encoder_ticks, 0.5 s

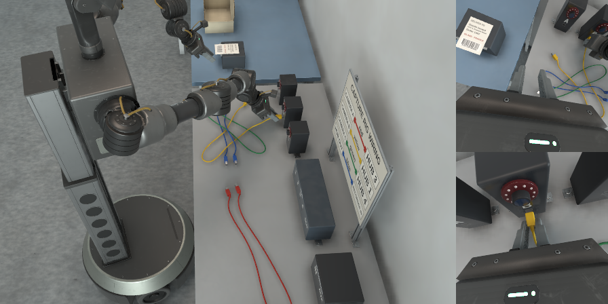R joints 72 -20 -112 29 -52 -32 -24, 699 21 821, 61 -18 -77, -28 -96 0, 15. L joints 104 56 -124 132 -46 -43 -36, 512 308 977, 63 -9 -77, -14 -99 0, 28. Torso joints 775. Base. Camera 68 -1086 2139, 22 59 -78, 94 -35 0
2866,1818,770,2374,1452,1685,1776,15,3231,2681,636,3551,1529,1562,1638,28,775,0,0,2048

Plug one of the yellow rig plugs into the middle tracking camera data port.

2839,1800,833,2272,1507,1674,1650,0,3232,2680,637,3546,1530,1566,1637,28,774,0,0,2048
